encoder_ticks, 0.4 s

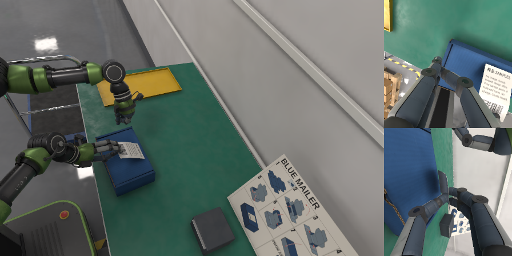R joints -49 -15 95 -27 -62 59, 448 -20 151, 95 -1 -33, 33 -1 95, 0, tips 0 -5 145, 12 7 146, -12 6 147. L joints -11 8 85 29 -80 113, 516 100 141, -5 13 -99, 24 -96 -14, 0, tips 0 -17 141, 12 -20 157, -12 -20 158. Torso joints 796. Base. Camera 332 -519 913, 43 48 -76, 85 -50 16
1491,1878,3131,1746,1345,2716,0,0,-5,145,12,7,146,-12,6,147,1925,2144,3010,2384,1135,3338,0,0,-17,141,12,-20,157,-12,-20,158,796,0,0,2048

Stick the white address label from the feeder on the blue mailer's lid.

1527,1898,3119,1870,1278,2628,0,0,8,138,12,-6,140,-12,-8,140,1873,2163,2982,2341,1152,3386,0,0,-34,126,12,-15,157,-12,-14,157,796,0,0,2048
